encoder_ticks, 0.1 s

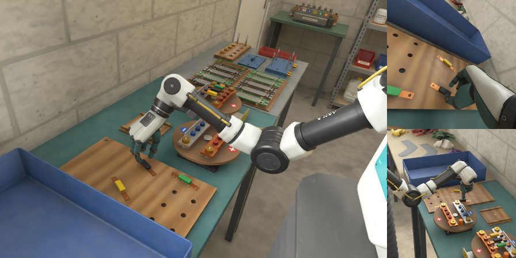R joints 32 11 83 42 -94 -53, 548 -215 37, 0 0 -100, 51 86 0, 11, tips 15 28 124, 15 65 125, 6 44 74, -10 40 66, -22 39 60. Torso joints 396. Base. Camera 279 385 598, 18 -81 -56, -95 -30 12
2411,2174,2995,2527,982,1450,11,15,28,124,15,65,125,6,44,74,-10,40,66,-22,39,60,396,0,0,2048

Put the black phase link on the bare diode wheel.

2403,2171,2980,2526,996,1430,11,15,28,124,15,66,125,6,43,74,-10,40,65,-21,39,59,396,0,0,2048
